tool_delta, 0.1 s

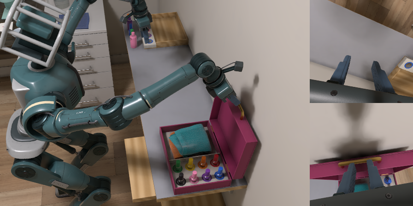R 267 790 816, 61 78 11, 23 -4 -97, 24. L -50 865 1301, 13 99 2, -32 2 95, 44. Base. Camera 1910, 0 70 71, 100 1 0

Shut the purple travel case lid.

R500500500500500494500 L500500500 B500500500
